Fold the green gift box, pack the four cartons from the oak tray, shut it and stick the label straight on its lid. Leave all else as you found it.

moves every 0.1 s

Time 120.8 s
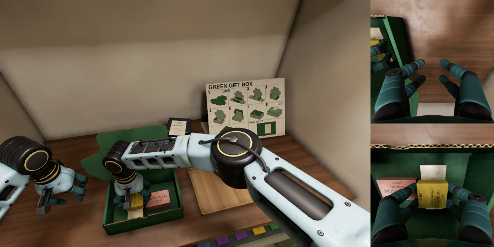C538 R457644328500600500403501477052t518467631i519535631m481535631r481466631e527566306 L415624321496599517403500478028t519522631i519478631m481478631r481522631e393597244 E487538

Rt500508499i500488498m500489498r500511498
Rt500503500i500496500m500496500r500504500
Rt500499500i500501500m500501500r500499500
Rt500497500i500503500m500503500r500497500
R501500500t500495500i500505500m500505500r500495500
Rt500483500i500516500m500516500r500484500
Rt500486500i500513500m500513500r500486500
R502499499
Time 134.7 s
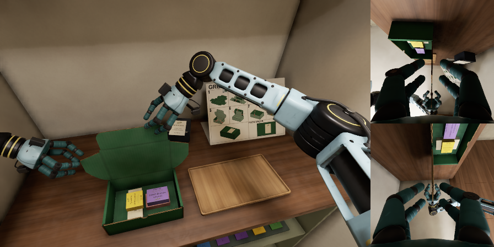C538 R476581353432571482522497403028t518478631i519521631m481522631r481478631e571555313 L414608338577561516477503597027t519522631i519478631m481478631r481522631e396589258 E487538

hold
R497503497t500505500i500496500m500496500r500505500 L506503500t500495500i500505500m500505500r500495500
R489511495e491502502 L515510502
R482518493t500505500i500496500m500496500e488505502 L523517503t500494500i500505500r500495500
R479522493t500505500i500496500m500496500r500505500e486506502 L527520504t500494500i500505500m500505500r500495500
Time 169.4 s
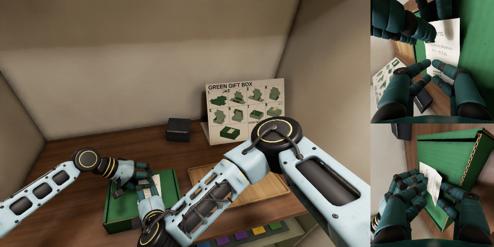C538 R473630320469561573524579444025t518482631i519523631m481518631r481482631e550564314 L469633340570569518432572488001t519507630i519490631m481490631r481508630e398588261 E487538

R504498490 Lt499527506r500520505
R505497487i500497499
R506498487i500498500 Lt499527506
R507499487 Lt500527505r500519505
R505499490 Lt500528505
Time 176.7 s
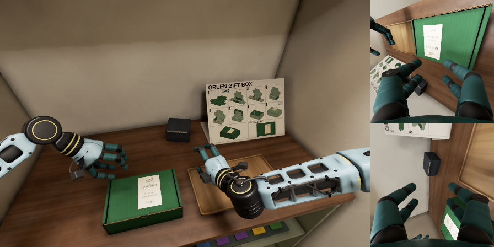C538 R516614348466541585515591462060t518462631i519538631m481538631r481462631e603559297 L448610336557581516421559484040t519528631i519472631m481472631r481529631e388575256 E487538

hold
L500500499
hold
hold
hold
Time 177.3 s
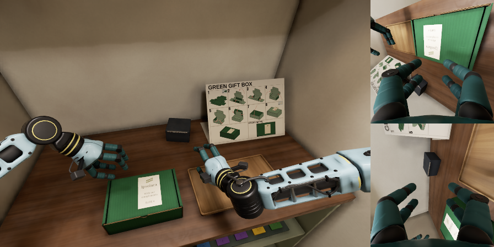C538 R516614348466541585515591462060t518462631i519538631m481538631r481462631e603559297 L448610336557581516421559484040t519528631i519472631m481472631r481529631e388575256 E487538

done
